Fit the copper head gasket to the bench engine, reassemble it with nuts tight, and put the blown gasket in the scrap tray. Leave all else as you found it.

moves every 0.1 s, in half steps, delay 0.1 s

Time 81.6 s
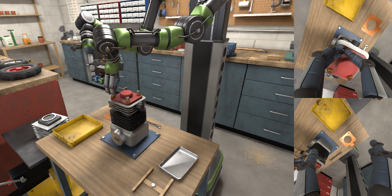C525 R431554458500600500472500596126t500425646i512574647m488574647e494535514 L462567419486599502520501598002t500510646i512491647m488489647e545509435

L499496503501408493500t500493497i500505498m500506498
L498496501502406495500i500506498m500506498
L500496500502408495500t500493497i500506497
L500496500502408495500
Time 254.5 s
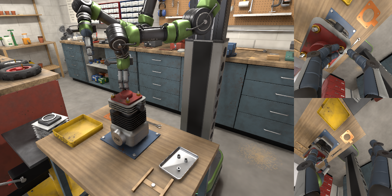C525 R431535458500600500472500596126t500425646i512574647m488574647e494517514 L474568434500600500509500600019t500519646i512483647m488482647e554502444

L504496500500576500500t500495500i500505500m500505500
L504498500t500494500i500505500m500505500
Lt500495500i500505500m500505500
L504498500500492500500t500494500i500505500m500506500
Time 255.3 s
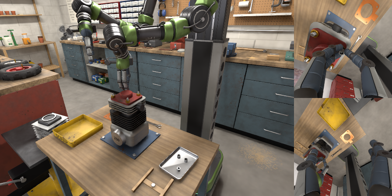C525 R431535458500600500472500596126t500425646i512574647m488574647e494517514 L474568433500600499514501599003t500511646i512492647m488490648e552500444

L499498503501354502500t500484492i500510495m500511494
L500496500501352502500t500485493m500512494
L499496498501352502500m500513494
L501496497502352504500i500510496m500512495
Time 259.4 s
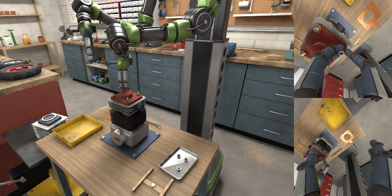C525 R431535458500600500472500596126t500425646i512574647m488574647e494517514 L474568433500600499495501600005t500512646i512493647m488486647e555502445

L500498500501352502500t500486494i500507496m500512495
L502496499501352502500t500487494i500507497m500513495
L502496499502352504500i500506497
L504496498500352504500t500488494i500506497m500510496
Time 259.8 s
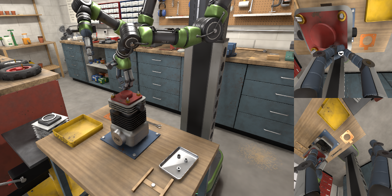C525 R431535458500600500472500596126t500425646i512574647m488574647e494517514 L473568433501600499423502564000t500508645i512496645m488489646e567511449

L506496498500360504500
L504494500500398504500
hold
hold
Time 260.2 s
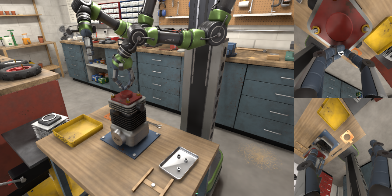C525 R431535458500600500472500596126t500425646i512574647m488574647e494517514 L473568432500600500400500498000t500508645i512496645m488489646e574515454

hold
hold
hold
L504496505499502498500t500490495i500504498m500508497
L504498505499508498500t500498498i500497500m500502499
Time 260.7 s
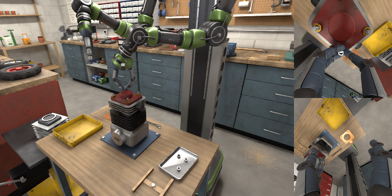C525 R431535458500600500472500596126t500425646i512574647m488574647e494517514 L473568432499600500400499493000t500508645i512496645m488489646e575516455

L504498505500518500500t500507500i500489501m500496500
L504496505500536500500t500510501i500487502m500494501
L505498507500568500500t500510501i500486502m500493500
L504498505497602499500t500505501i500490502m500495501
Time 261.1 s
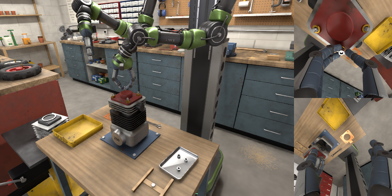C525 R431535458500600500472500596126t500425646i512574647m488574647e494517514 L473568433500600500400500505013t500516645i512486646m488485646e575515454

L502498504498626501500i500497500m500498500
L501498502500636500500i500501500
L501498502503640501500
L505498502503640501500
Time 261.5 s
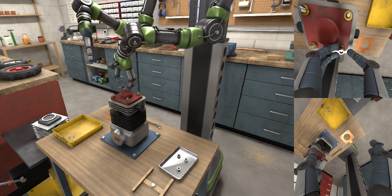C525 R431535458500600500472500596126t500425646i512574647m488574647e494517514 L473568433501600499425501567020t500519646i512482647m488482647e570513450

L506496504503640501500
L508496503502634499500
L506496504502596499500
L505496502502554499500
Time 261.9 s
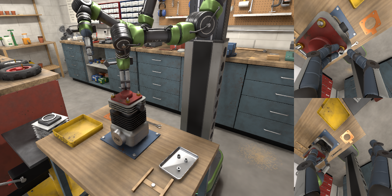C525 R431535458500600500472500596126t500425646i512574647m488574647e494517514 L474568434500600499493501600019t500519646i512483647m488482647e558505445

hold
hold
hold
hold
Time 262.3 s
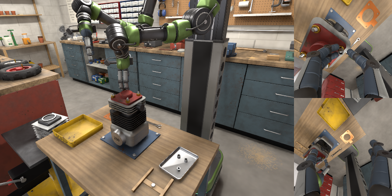C525 R431535458500600500472500596126t500425646i512574647m488574647e494517514 L474568434500600500508500600019t500519646i512483647m488482647e554502444

L504498498498542501500t500495500i500505500m500505500
L504498498498576501500
L504498498500576500500t500495500i500505500m500505500
Lt500495500i500505500m500505500
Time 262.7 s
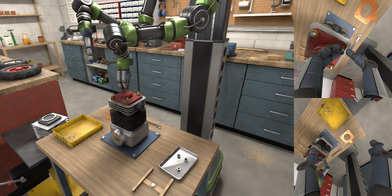C525 R431535458500600500472500596126t500425646i512574647m488574647e494517514 L474568433500600499531501595012t500515646i512486647m488486647e552500444

Lt500495500i500505500m500501500
L505498502500494500500t500495500i500505500m500499500
L503498503498450501500t500499500i500506500
L502498504498406501500t500497499i500502499m500504499
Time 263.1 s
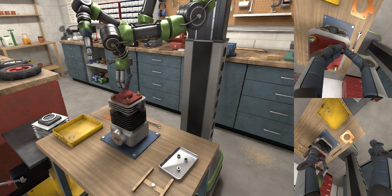C525 R431535458500600500472500596126t500425646i512574647m488574647e494517514 L474568433500600500541500591005t500510646i512491647m488486647e548497444

L501498502500372500500t500492496i500505497m500509497
L501498502501358502500t500488494i500508495m500511496
L500496500501354502500t500486493i500509495m500510496
L499496498502352504500i500509496
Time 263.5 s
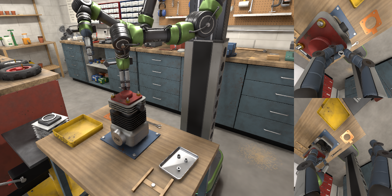C525 R431535458500600500472500596126t500425646i512574647m488574647e494517514 L474568434501600499475501597000t500509645i512493646m488489646e558505445

L499494498502352504500
L501494497502352504500
L504494498499352503500
L504494498499360503500
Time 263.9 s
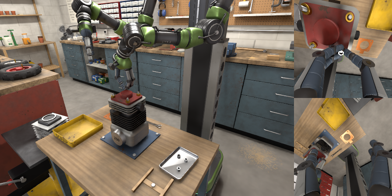C525 R431535458500600500472500596126t500425646i512574647m488574647e494517514 L473568433501600500411501546000t500509645i512494646m488489646e570513450

L504494500500400504500
L504494500500444504500
hold
hold
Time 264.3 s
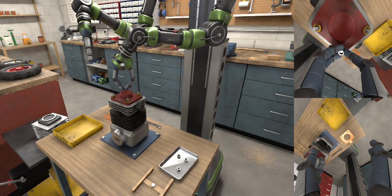C525 R431535458500600500472500596126t500425646i512574647m488574647e494517514 L473568432500600501400500494000t500509645i512494646m488490646e575516455

hold
hold
L503496503497504499500t500493497i500504498m500504498
L503496503497508499500t500501500i500501500m500501500
L503496503499520498500t500502500i500499500m500499500
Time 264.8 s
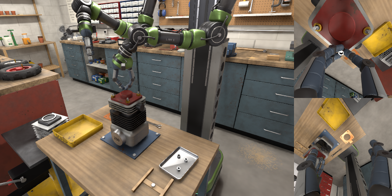C525 R431535458500600500472500596126t500425646i512574647m488574647e494517514 L473568432499600500400499493000t500509645i512494646m488490646e575516455

L503498503500536500500t500502500i500497500m500497500
L504498505500570500500t500503500i500496500m500496500
L502500506499602498500t500506500i500492500m500493500
L502498506500626500500t500507500i500491500m500495500
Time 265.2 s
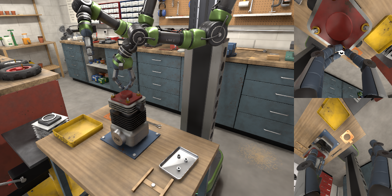C525 R431535458500600500472500596126t500425646i512574647m488574647e494517514 L473568433500600500401500510006t500512645i512490646m488487646e575515454

L502498504500636500500t500505500i500491500m500498500
L503496503501640502500t500502500i500496500
L505496502501640502500i500499500
L505496502502640499500i500501500
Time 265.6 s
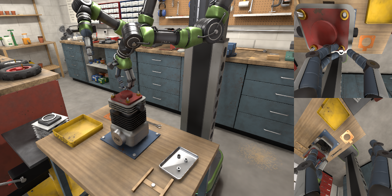C525 R431535458500600500472500596126t500425646i512574647m488574647e494517514 L474568433501600499432501574019t500519645i512481646m488483646e567511449

L505498502502632499500
L505496502502596499500m500499500
L505496502502554499500
L505496502
